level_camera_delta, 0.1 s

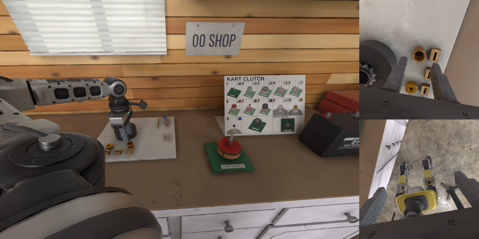R 285 15 15, 0 100 0, 64 0 -77, 110. L -221 366 444, 0 100 0, 3 0 -100, 39. Base. Head 50 33. Camera 448, 0 54 84, 100 0 0

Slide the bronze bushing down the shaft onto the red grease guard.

R500500500 L501504500 B500500500
